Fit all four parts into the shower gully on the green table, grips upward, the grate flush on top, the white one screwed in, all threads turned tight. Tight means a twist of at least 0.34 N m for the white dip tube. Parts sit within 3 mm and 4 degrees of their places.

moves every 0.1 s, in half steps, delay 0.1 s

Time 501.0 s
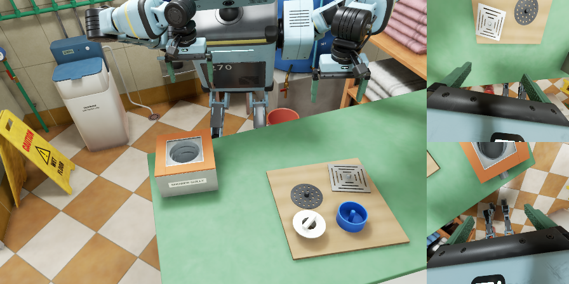C544 R474637465500600499401500512110e406599497 L577643431499600501401499512110e621592494

hold
B502498497
B507493490
B514486480
B521479470
B527473463
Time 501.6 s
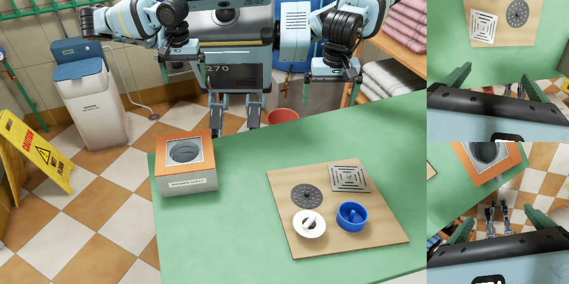C544 R466636464500600499401500516110e401599497 L567643426499600501401499516110e616592488

B531468457
B534465452
B535464451
B534465452
B532467454
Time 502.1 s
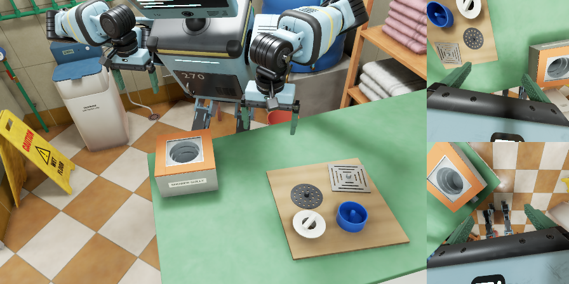C544 R428637458500600499405500533110e371599503 L522643404500600501405499533110e583592459

B528470459
B523475466
B517482475
B511489484
hold
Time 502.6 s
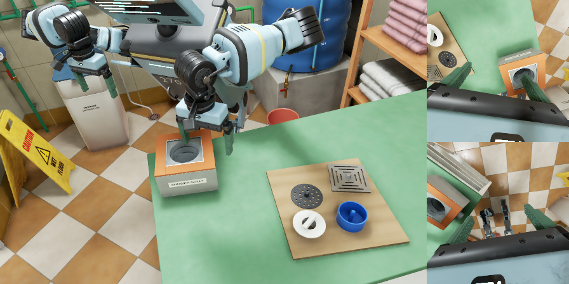C544 R399637459500600499411501545110e345599512 L484643393500600501411500545110e547592437

hold
hold
hold
hold
hold
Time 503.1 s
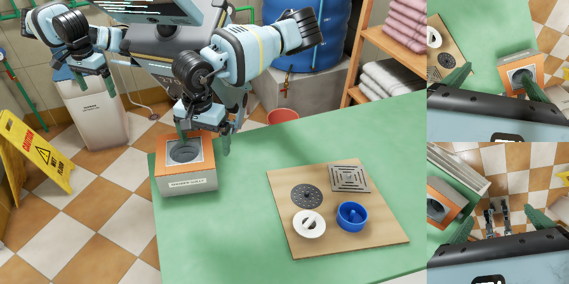C544 R399637460500600499411500545110e346599512 L485643393500600501411499545110e548592437

hold
L506500498500500500460
L531506491500500500460
L564514484500502500460
L591520476500502500460
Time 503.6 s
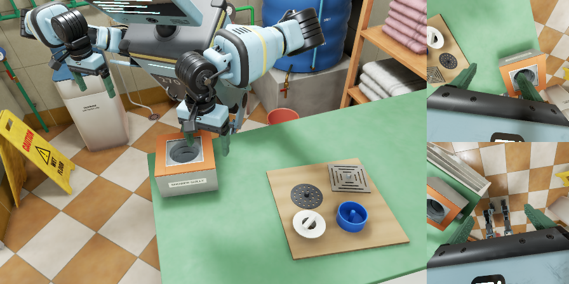C544 R399637459500600499411500545110e346599512 L489644392500600501411499545081e549593437

L604522473500502500460
L608524472500502500468
L608524472499504498500
L608524472
L610524471500502500500
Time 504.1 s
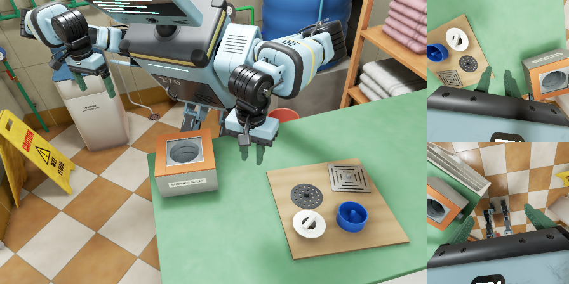C544 R399637459500600499411500545110e345599512 L516650385500600501412499548028e566603441

L610524471500502500500
L610524471499504498500
L608524472
L609524473499502498500
L608522472
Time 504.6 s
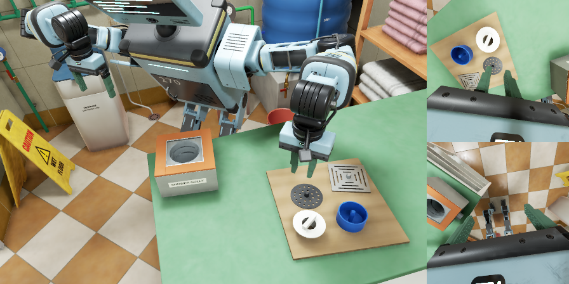C544 R399637459500600499411500545110e345599512 L546657377499600501413499550028e577615446

L608526472499504498500
L603536473
L593550476500502500500
L569564480
L542572486498502499500
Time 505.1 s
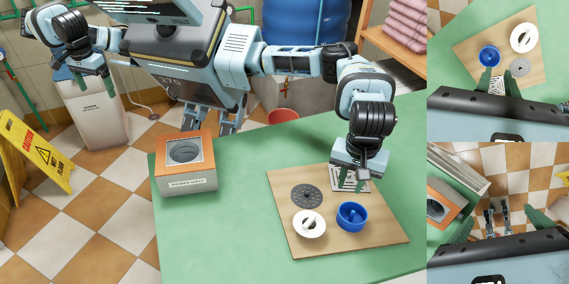C544 R399637459500600499411500545110e345599512 L573667371499600501415499552028e580622446

L521564492
L507546496
L499528498
L498516499
L500506500
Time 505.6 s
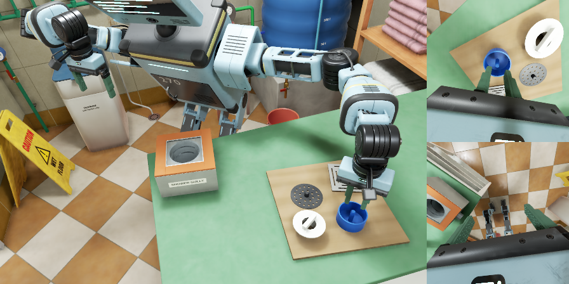C544 R399637459500600499411500545110e345599512 L577681369500600500415500553028e582627446

L500502500
L500502500
hold
hold
hold
L499514498
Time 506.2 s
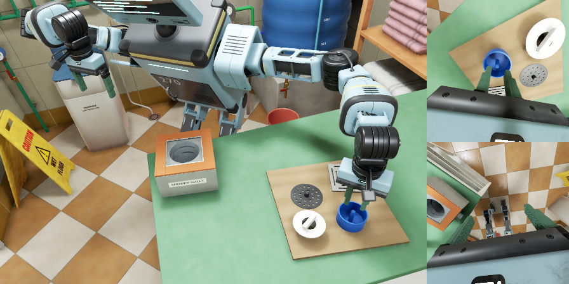C544 R399637459500600499411500545110e345599512 L577681369500600500415500553028e582627446

L501530498
L501538498
L501538498
L500536500
L500528500
